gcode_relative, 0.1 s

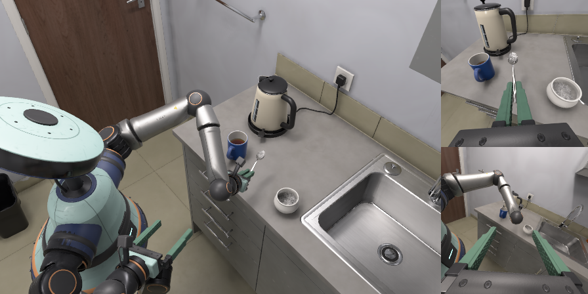R 304 -82 344, 35 89 -30, 93 -30 19, 80. L 483 288 127, 36 76 -54, 91 -42 1, 7. Camera 478 -547 1167, -8 67 -74, 99 10 -1

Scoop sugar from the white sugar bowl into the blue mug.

T2 G91 G1 X-11.1 Y14.0 Z0.6 A-0.3 B0.3 C1.5 S0.4
